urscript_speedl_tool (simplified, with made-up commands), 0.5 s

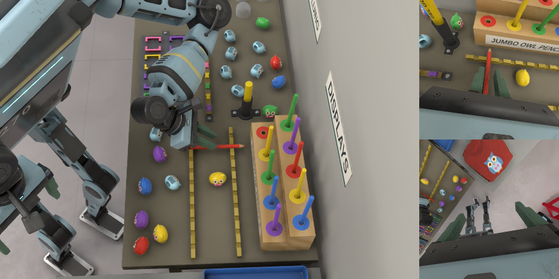R -301 809 341, 0 100 0, -56 0 -83, 110. L 10 1151 708, 71 70 3, -3 7 -100, 21. Camera 1206, 0 85 53, 100 0 0

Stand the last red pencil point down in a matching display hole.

right: speedl(in_tool([0.000, 0.000, 0.000, 0.00, 0.00, 0.00]), a=5)
right: rq_move(0)
left: speedl(in_tool([-0.006, -0.002, -0.001, 0.00, -0.01, -0.14]), a=5)
left: rq_move(205)
